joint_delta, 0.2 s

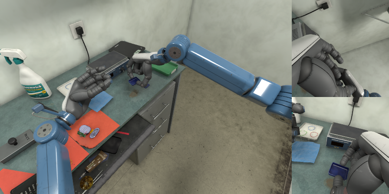R joints 27 33 -24 96 42 -59 30, 826 -227 88, 9 39 -92, 99 1 10, 16, tips 24 39 155, 25 91 157, 9 62 91, -14 59 81, -31 59 74. L joints 27 5 -18 69 112 -51 12, 808 -78 206, -22 -93 29, -96 26 11, 50, tips 21 -27 176, 30 -117 178, 6 -79 178, -18 -91 172, -39 -94 156. Torso joints 440. Camera 321 107 611, 54 -43 -72, -63 -78 0

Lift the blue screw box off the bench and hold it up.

R529517491483618508387486t501506498i501494498m500502498r500502498l500500499 L500500500500500500501501t500500500i500500499r500500501l500500500
